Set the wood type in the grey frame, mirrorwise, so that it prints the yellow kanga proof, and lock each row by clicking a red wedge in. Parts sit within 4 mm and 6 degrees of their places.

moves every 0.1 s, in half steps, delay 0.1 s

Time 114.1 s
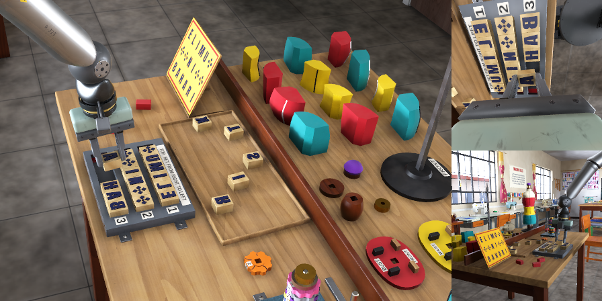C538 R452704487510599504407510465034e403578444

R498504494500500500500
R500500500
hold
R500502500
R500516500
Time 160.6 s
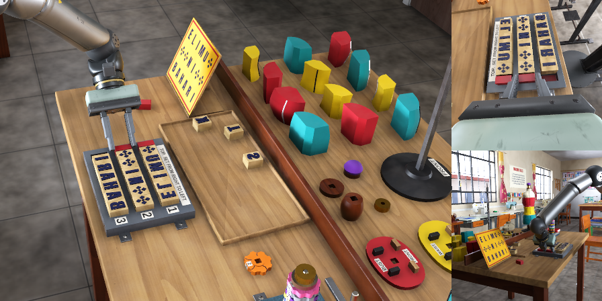C538 R456711510525570433406500465034e405614489

hold
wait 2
R501502502
R501506502
R498506501
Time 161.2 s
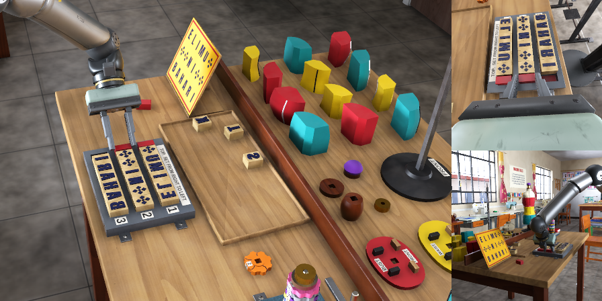C538 R456711510525571434406500465034e405613488

hold
hold
R500492500
R500478500
R500464500e503480485
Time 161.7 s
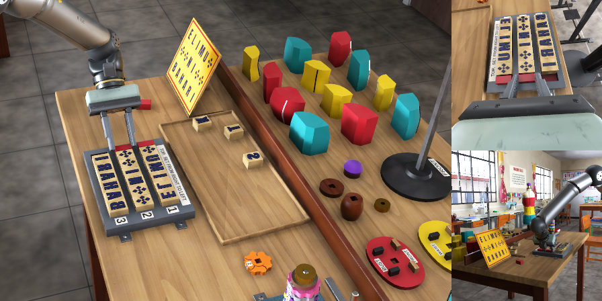C538 R456710510525570434406500465034e405612488

R500462503500500503500
R499464508503498510500
R496472514505494519500
R491482528511486535500
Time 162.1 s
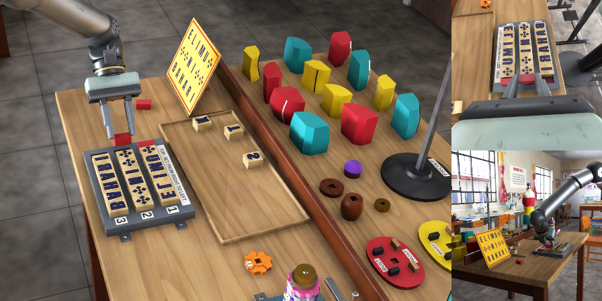C538 R456702511522573435407496463034e406608484

R486492540516482549500
R485498545518478555500
R483504549523474556500
R483506552527474555500
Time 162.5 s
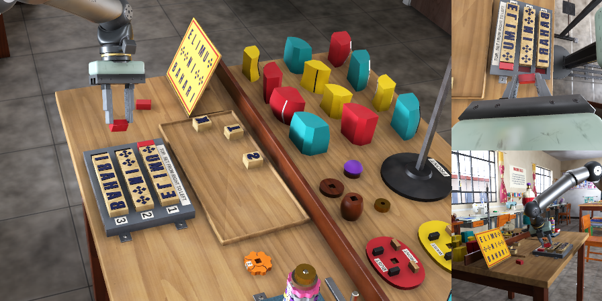C538 R453700520502585447421469448034e416609480

R485502551530474556500
R483502549533472553500
R482502551534472552500
R482500551537472549500
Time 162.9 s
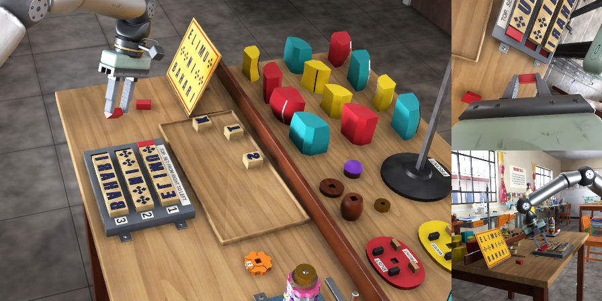C538 R449701531474590466451457424034e428615477

R485500551541472547500
R485498551542474546500
R485500551544476544500
R485510548543478540500
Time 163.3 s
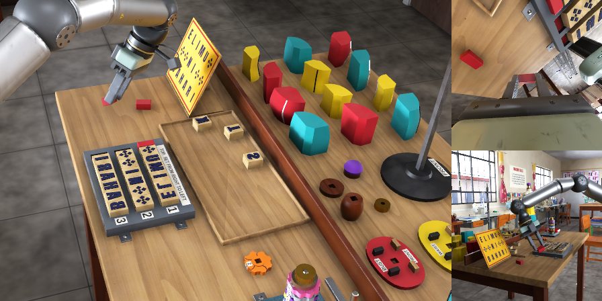C538 R446701543448584485482472406034e438625475

R486524543541480534500
R490546532533486525500
R495560519523492515500
R496556511511496507500
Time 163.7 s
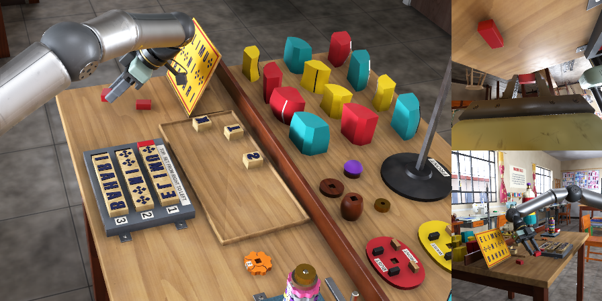C538 R443708551431572499499497400034e444638476

R498544504
R500528500
R500518500
hold
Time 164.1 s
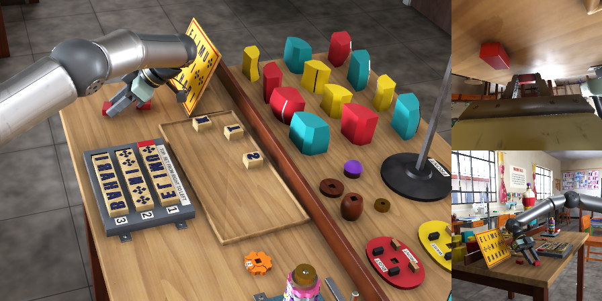C538 R443716552430571500500500400034e445643477

R500502500
hold
hold
R500500500500500500515
hold
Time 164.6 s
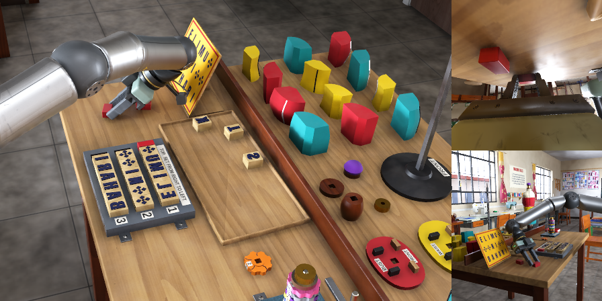C538 R443717552430571500500500400040e445643477

hold
hold
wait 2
R500476500
R500452500
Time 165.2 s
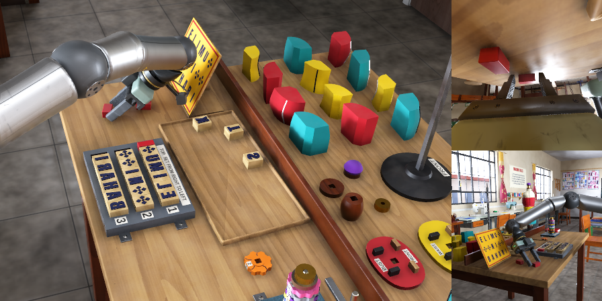C538 R443715552430571500500500400049e445642477

R499440498499500493500e497458487
R499444498500500484506e491442486
R497458500501500473500
R496476501500500462500
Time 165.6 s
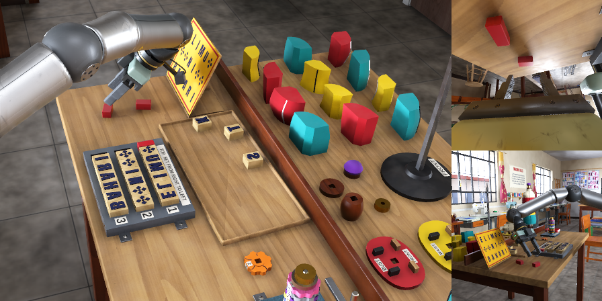C538 R443704552436577500500500400055e444634475

R494492499499500454500
R494502499501500453500
R497504500501500453500
R497504500499500452500
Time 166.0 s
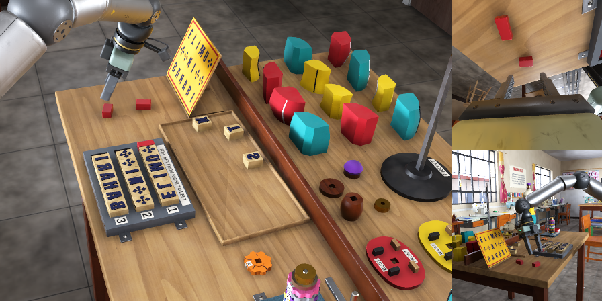C538 R442703552470595500500500400055e430613473

R496502501501500450500
R496500501501500450500
R497500500499500452500
R497500500499500452500
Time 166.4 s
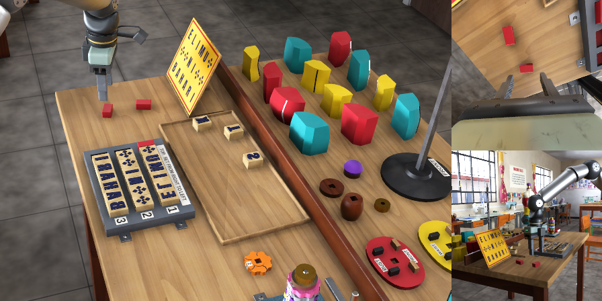C538 R441703552507600500500500400055e414602475

R497498500499500452500
R496496501501500453500
R496496501501500453500
R494496499499500452500
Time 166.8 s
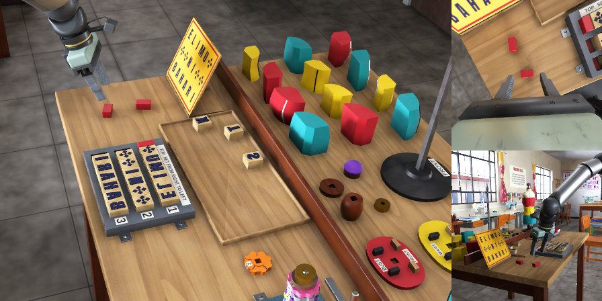C538 R440703552542591501500500400055e396599479

R494502499499500454500
R494512499500500459500e435522527
R496528501500500469500
R496538501501500479500
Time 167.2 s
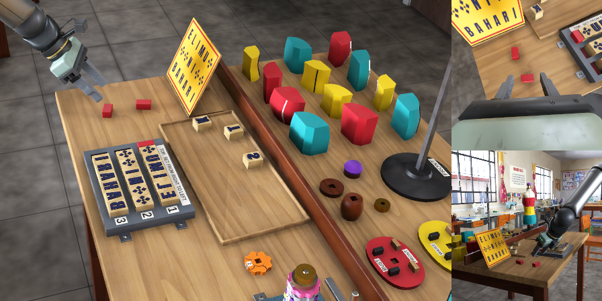C538 R439705552567574501501500400055e382603485

R500524500
R500508500500500497500
hold
hold
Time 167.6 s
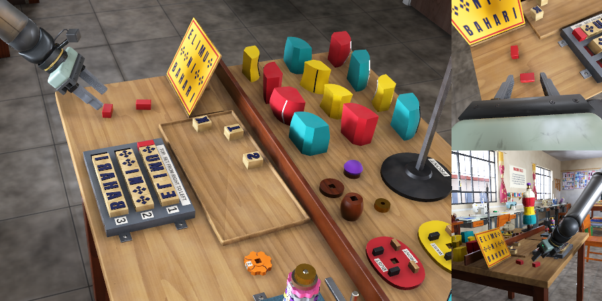C538 R439709552571571501501501400055e379606487

R499522498
R499542498
R498540501499498498500
R500524500
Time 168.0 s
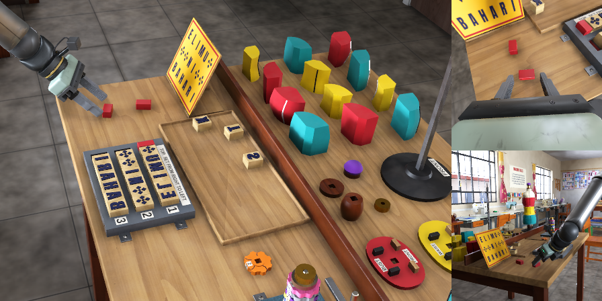C538 R438715552571570501501500400055e378610490

R500510500500500500500
hold
hold
R500500500500500500460
R500500500500500500460
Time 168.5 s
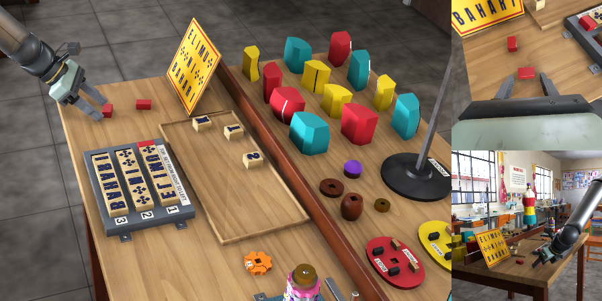C538 R438717552571570501501500400055e378611491

R500500500500500500460
R500500500500500500490
R500500500500500500490
R500500500500500500490
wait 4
R500474500
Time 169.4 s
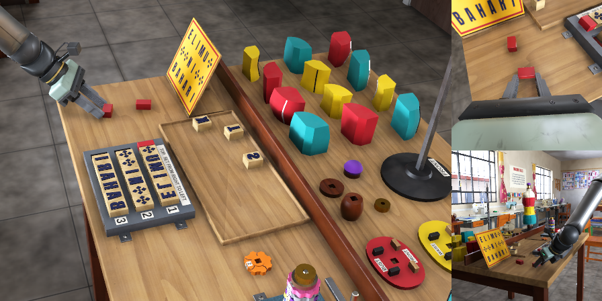C538 R438717552571570501501500400034e378611491

R500448500498498501500
R502434490490494503500
R509434482478490505500
R513448471462480510500
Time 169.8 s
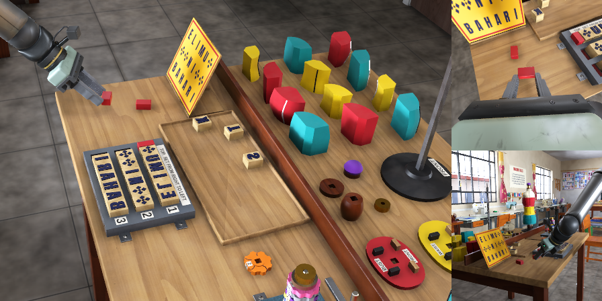C538 R439703550569572498506492400034e381602485

R517470461446468516500
R521488452438462519500
R522498451438462522500
R522500451438460525500
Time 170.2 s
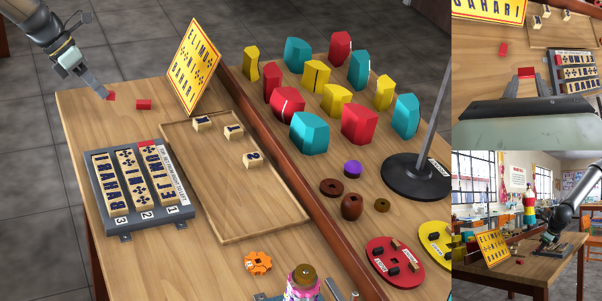C538 R443699540561577483535454418034e391599480

R522502448439458529500
R521502447441458532500
R521500450442458534500
R521500452442458537500
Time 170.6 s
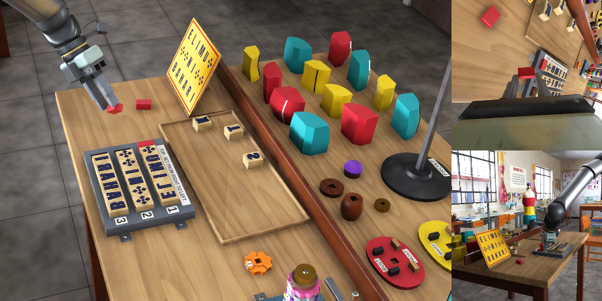C538 R448700529551579465569439461034e401600478

R522500451445458540500
R521500450447460543500
R521498450450460543500
R519504454456462544500
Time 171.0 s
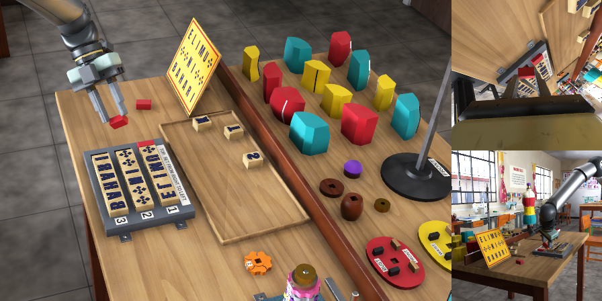C538 R453699518539575447591459509034e410602477

R517508458460468543500
R513516469470476532500
R509522480481484521500
R504514489490492510500
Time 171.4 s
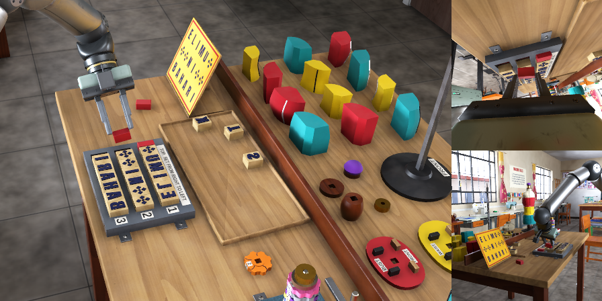C538 R456703510532571437593488533034e417607478

hold
R500500500
hold
R500504500
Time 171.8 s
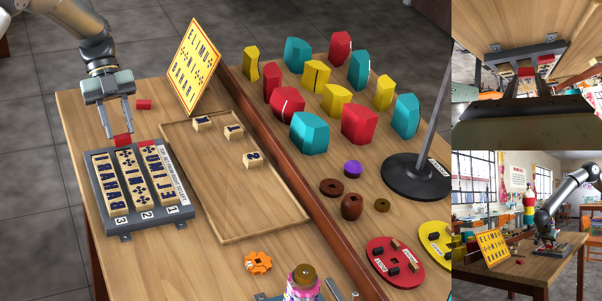C538 R456703510531571437593490534034e417607478

R500516497
R502530496
R499528496
R496520498498498501500
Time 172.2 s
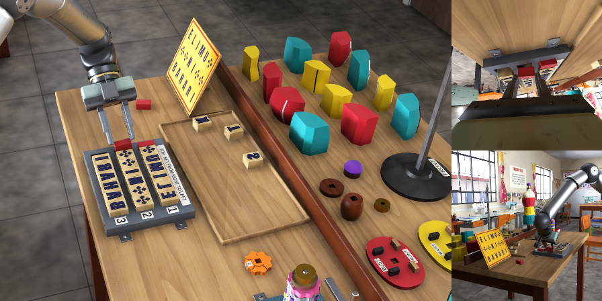C538 R456708509531571436593489534034e418609479

R498514501496498511500
R501514504494500521500
R500516503
R500520503498500504500
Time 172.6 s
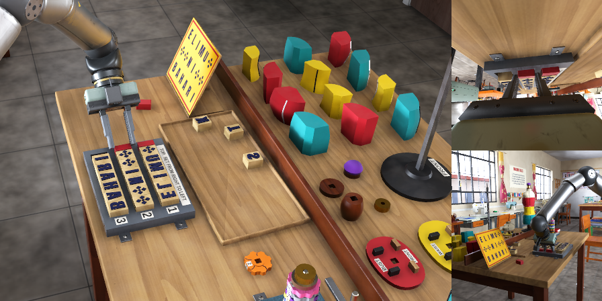C538 R456710510525571434594499535034e420612480

R500526500
R500530500503500503500
R500530497
hold
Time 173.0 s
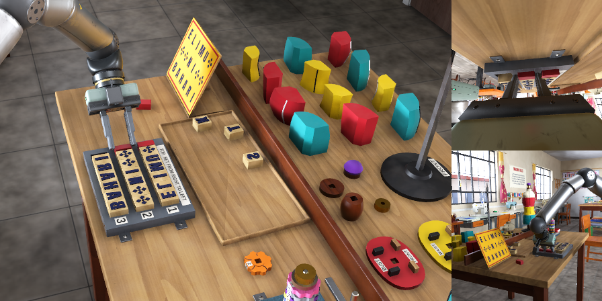C538 R456711510526570433594499535035e421615482

hold
R500512500
R500500500
R500498500
hold
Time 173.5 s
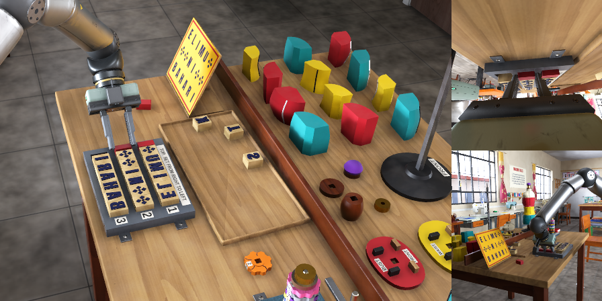C538 R456711510525571434594500535034e421614481

hold
R498502501
R498504501
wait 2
R500490500
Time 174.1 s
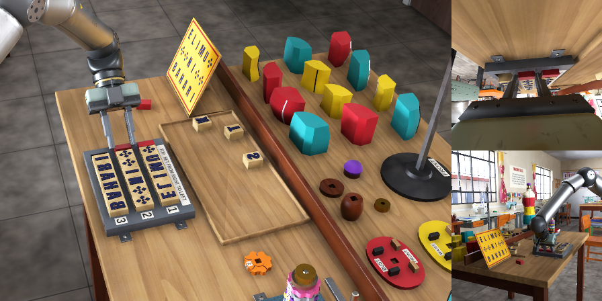C538 R456711510525571434594500535034e421614481

R500478497
R500480497
hold
hold
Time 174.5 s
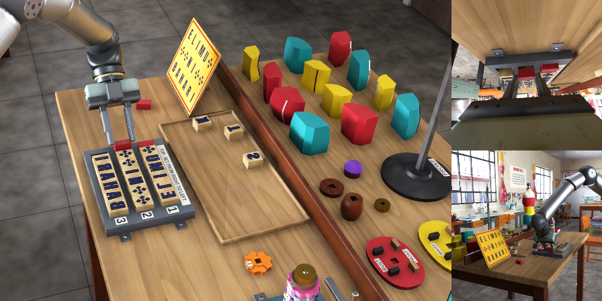C538 R456708510525571434594500535034e420611479

hold
R502500499512500493500
R500502497523498487500
R497506497518498491500
R496512498506500498500
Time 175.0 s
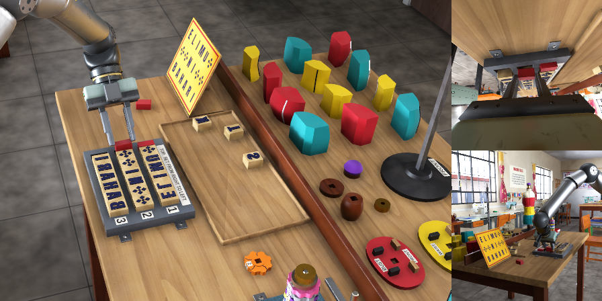C538 R456708509530576442593491535034e418606476

R498514501498500510500
R501512504492500519500
R503520503494500515500
R502518499
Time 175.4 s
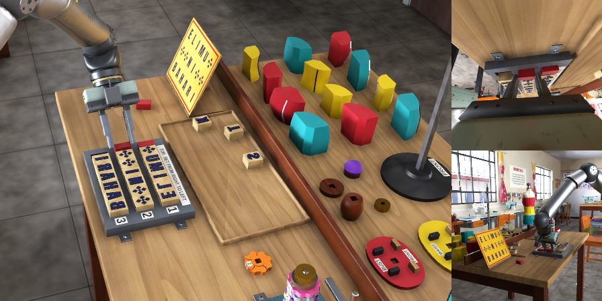C538 R456710510524577441594497535034e421609477

R500514497
Re512506498
hold
hold
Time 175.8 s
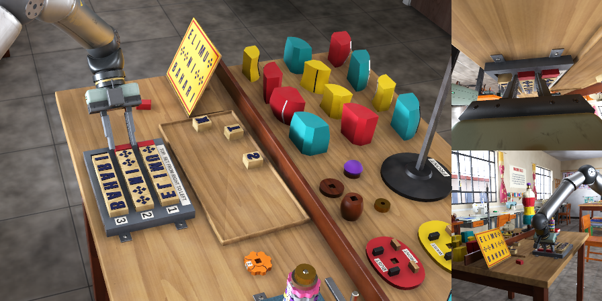C538 R456711510523576440594499535034e423610477

R501522494
R502530493
R504530492
hold
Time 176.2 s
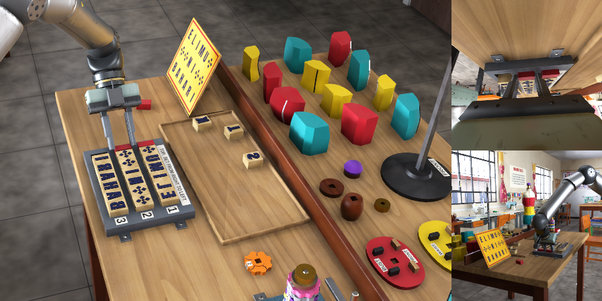C538 R456711510524576439593499535035e423611478

hold
R500514497
R500500500
R498498501
hold
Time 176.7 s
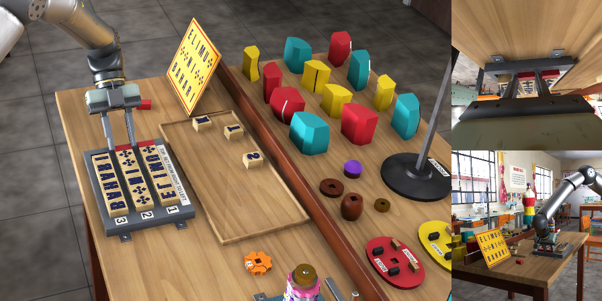C538 R456711510523576440593499535034e423610477

hold
hold
R498500501501500502510
R498502501501500502506
hold
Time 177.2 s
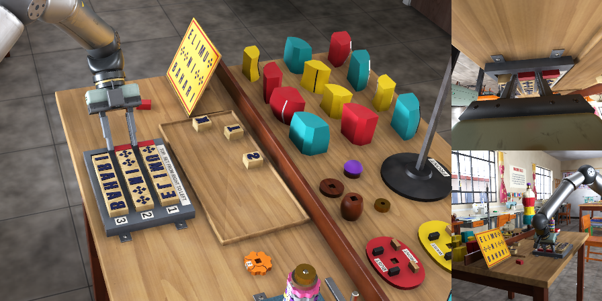C538 R456711510523577440593500536041e423610477

hold
R502500499
hold
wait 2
R500478500
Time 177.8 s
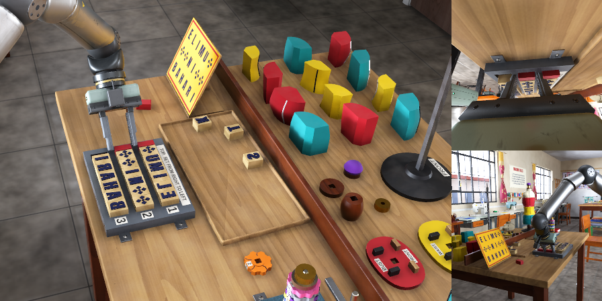C538 R456711510523577440593500535040e423610477

R500458500500502500500
R501460504506510495500
R502470512514518489515
R501480520525532480500
